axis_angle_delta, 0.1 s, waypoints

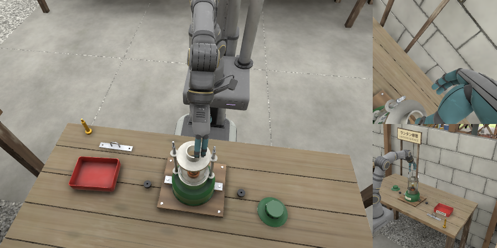R 559 21 324, 0 0 -100, 100 3 0, 56, tips 13 5 104, 18 74 106, 4 74 105. Base. Camera 907 44 868, -59 -11 -80, -15 99 -2

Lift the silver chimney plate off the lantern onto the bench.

position: -1.1 -2.2 -3.8; rotation: 0.15 0.05 -0.99 1.5; gripper: 5.6; thumb: 0.0 0.0 0.0; index: 0.0 0.0 0.0; middle: 0.0 -0.1 0.0
base: 0.0 0.0 0.0
